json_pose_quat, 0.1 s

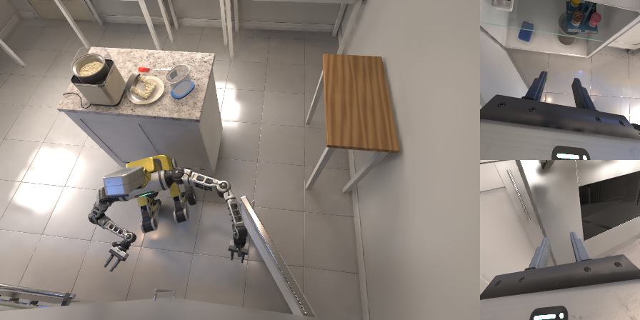R 412 -354 517, 70 -71 0, -71 -70 0, 40. L 608 435 643, 50 -29 -82, -50 -87 0, 50. Base. Camera 787 457 2204, -45 10 -89, 28 96 -4
{"right": {"position": [0.412, -0.354, 0.517], "rotation": [0.274, 0.652, -0.273, 0.653], "gripper": 0.040}, "left": {"position": [0.608, 0.435, 0.643], "rotation": [0.077, 0.921, -0.245, 0.292], "gripper": 0.050}, "base": [0.000, 0.000, 0.000]}

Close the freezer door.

{"right": {"position": [0.413, -0.354, 0.517], "rotation": [0.273, 0.652, -0.272, 0.653]}, "left": {"position": [0.608, 0.436, 0.643], "rotation": [0.078, 0.921, -0.245, 0.292]}, "base": [-0.003, 0.000, -0.018]}
